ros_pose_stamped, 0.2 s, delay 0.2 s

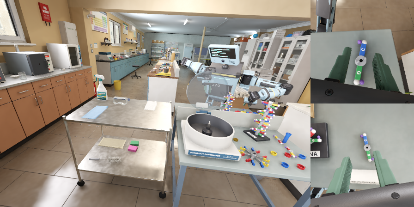R 469 -78 217, 29 24 -93, 63 -78 -1, 36. L 211 319 85, -66 -10 -74, -16 99 0, 36. Base. Camera 1895 136 618, -79 -47 -40, -54 84 6
right_pose: {position: {x: 0.4689, y: -0.0780, z: 0.2166}, orientation: {x: -0.925, y: -0.327, z: -0.180, w: 0.067}}
right_gripper: {position: 0.0362}
left_pose: {position: {x: 0.2114, y: 0.3191, z: 0.0852}, orientation: {x: 0.075, y: -0.930, z: 0.027, w: 0.360}}
left_gripper: {position: 0.0364}
base: {forward: 0.0000, left: 0.0000, turn_left: 0.000}

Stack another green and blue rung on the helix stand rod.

left_pose: {position: {x: 0.2101, y: 0.3203, z: 0.0757}, orientation: {x: 0.075, y: -0.930, z: 0.027, w: 0.358}}
base: {forward: -0.0001, left: -0.0001, turn_left: 0.000}
